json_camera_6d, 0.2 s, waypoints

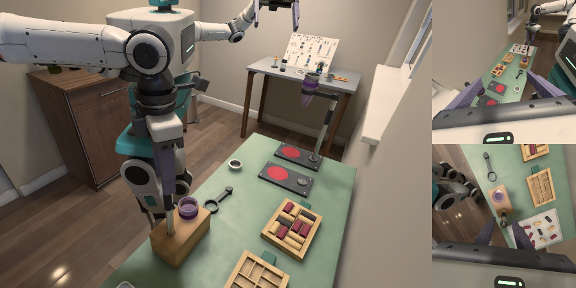R -107 74 485, -5 82 57, 43 53 -73, 48. L 212 -420 811, -8 93 -37, -100 -10 -2, 128. Base. Camera 1390, 5 -82 -57
{"right": {"position": [-0.107, 0.074, 0.485], "rotation": [0.900, -0.214, 0.379, 0.433, 0.532, -0.728], "gripper": 0.048}, "left": {"position": [0.212, -0.420, 0.811], "rotation": [0.049, -0.366, -0.929, -0.995, -0.096, -0.015], "gripper": 0.128}, "base": [0.000, 0.000, 0.000]}

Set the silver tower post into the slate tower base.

{"right": {"position": [-0.109, 0.104, 0.506], "rotation": [0.900, -0.216, 0.379, 0.434, 0.531, -0.728], "gripper": 0.048}, "left": {"position": [0.212, -0.420, 0.811], "rotation": [0.050, -0.366, -0.929, -0.995, -0.096, -0.015], "gripper": 0.128}, "base": [0.000, 0.000, 0.000]}
